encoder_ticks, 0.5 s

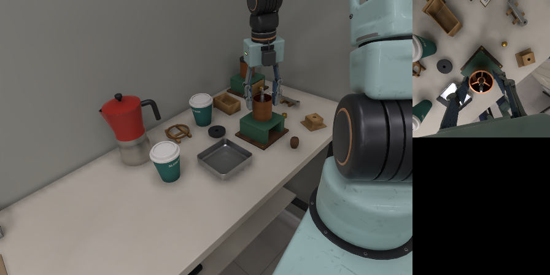R joints 62 29 22 107 -14 46 -170, 366 -327 122, 0 0 -100, -68 -73 0, 67. Torso joints 407. Base. Camera 29 334 543, 53 -61 -59, -80 -60 -10
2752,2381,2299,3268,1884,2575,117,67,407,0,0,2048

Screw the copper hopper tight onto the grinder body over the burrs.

2749,2380,2294,3268,1888,2574,136,48,407,0,0,2048
